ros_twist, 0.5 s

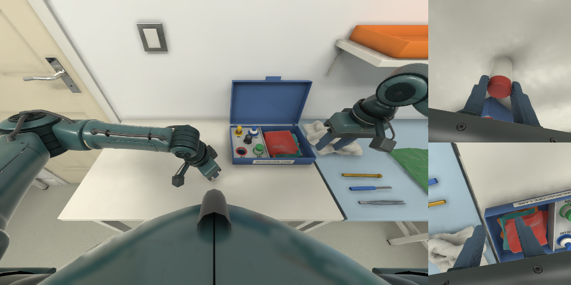R 394 -349 162, 14 1 -99, 0 100 1, 44. L 373 8 56, 21 -28 -94, 79 61 0, 33. Base. Head 0 48. Camera 108 0 495, 67 0 -74, 0 -100 0

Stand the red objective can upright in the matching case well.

right_twist: {linear: {x: 0.000, y: 0.000, z: 0.000}, angular: {x: 0.00, y: 0.00, z: 0.00}}
right_gripper: {position: 0.044}
left_twist: {linear: {x: 0.007, y: -0.009, z: 0.064}, angular: {x: 0.00, y: 0.00, z: 0.00}}
left_gripper: {position: 0.030}
cmd_vel: {linear: {x: 0.000, y: 0.000}, angular: {z: 0.000}}
head: {pan: 0.00, tilt: 0.00}
